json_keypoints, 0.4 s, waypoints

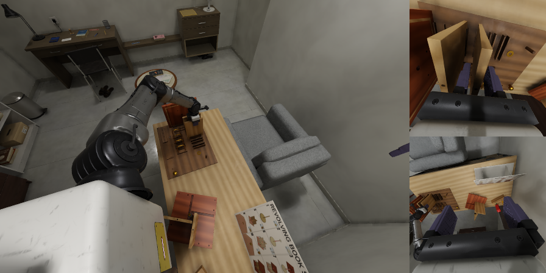R 627 4 741, 0 0 -100, 0 -100 0, 94. L 320 687 203, 0 0 -100, 1 -100 0, 30. Base. Head 71 58. Camera 182 65 1015, 17 50 -85, 95 -33 0
{"right": {"points": [627.0, 4.4, 860.7, 627.0, 61.4, 740.7, 627.0, -52.6, 740.7]}, "left": {"points": [319.7, 686.9, 323.3, 320.3, 661.8, 203.4, 319.8, 711.7, 203.3]}, "base": [0.0, 0.0, 0.000], "head": [1.239, 1.009]}

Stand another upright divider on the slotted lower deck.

{"right": {"points": [627.0, 4.5, 860.7, 627.0, 61.5, 740.7, 627.0, -52.5, 740.7]}, "left": {"points": [319.5, 687.3, 323.8, 319.9, 677.2, 203.8, 319.8, 697.2, 203.8]}, "base": [0.1, 0.0, 0.000]}
